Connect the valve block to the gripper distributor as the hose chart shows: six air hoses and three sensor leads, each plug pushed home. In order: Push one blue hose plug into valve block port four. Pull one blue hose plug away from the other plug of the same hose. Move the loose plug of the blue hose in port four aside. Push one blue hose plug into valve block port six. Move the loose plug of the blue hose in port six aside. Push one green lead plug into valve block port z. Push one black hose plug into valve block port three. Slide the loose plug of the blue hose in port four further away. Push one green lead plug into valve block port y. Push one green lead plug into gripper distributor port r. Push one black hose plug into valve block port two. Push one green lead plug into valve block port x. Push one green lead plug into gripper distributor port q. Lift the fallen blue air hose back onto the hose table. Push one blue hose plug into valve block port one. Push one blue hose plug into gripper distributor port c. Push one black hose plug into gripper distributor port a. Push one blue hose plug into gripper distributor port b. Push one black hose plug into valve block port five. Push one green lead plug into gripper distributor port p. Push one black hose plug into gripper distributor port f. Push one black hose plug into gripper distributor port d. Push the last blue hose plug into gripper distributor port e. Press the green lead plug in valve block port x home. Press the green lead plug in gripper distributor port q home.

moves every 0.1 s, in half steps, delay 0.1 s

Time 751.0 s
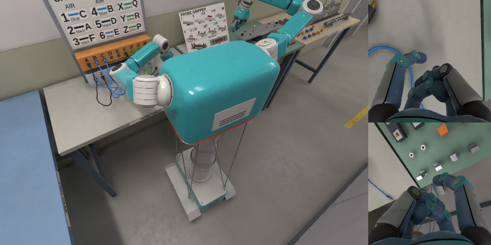C551 R578620528485598514571521433000t500518595i515500623m500484567r485500623e648581483 L477664508516588545530453583000t500482595i515500623m500516567r485500623e424632430

L475452408492472503500
L473454406492470501500
L470456404492468501500
L468458402492468501500
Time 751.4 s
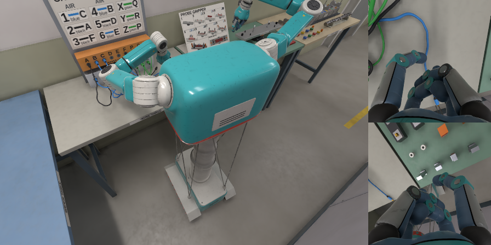C551 R578620528485598514571521433000t500518595i515500623m500484566r485500623e648581483 L472656490506590543513456589000t500482595i515500623m500516567r485500623e417630425

L468456404492468501500e458464471
L471458406492470501500e452434472
L473462416492472501500e454424472
L479470433494478500500e468432476
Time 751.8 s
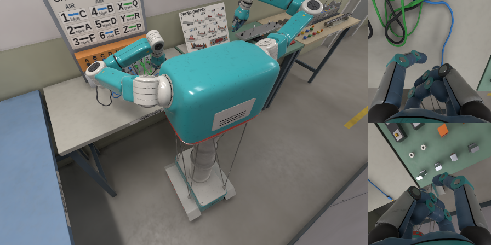C551 R578620528485598514571521433000t500518595i515500623m500484567r485500623e648581483 L464646467495592539490461591000t500482595i515500623m500516567r485500623e405618416

L487480457496486500500e481452483
L494490480e493476492
L500496494498498498500
hold
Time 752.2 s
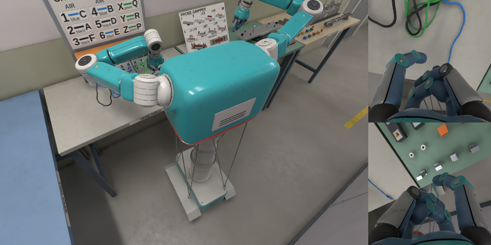C551 R578620528485598514571521433000t500518595i515500623m500484567r485500623e648581483 L462644461493593537484462591000t500482595i515500623m500516567r485500623e403612414

hold
R479510490502500502500
R452524480504502504500
R427538470506504506500e474504528
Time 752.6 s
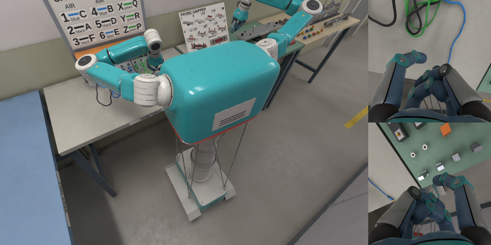C551 R573622526483597516570523433000t500518595i515500623m500484567r485500623e647582485 L462644461493593537483463591000t500482595i515500623m500516567r485500623e402612414

R409548463506506506500e461512543
R401552460509506507500e448522554
R399556460509504507500e438528559
R398556458509504507500
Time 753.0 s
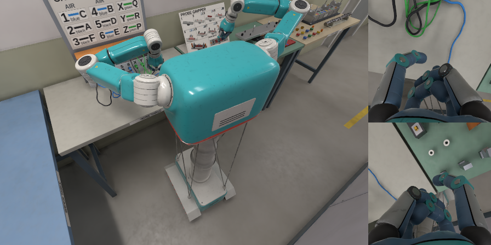C551 R552634517479595522567530432000t500518595i515500623m500484567r485500623e636586496 L462644462493593537483463591000t500482595i515500623m500516567r485500623e402612414

R396554458509506507500
R396554458509506509500
R398556458509506509500
R400556458509506507500
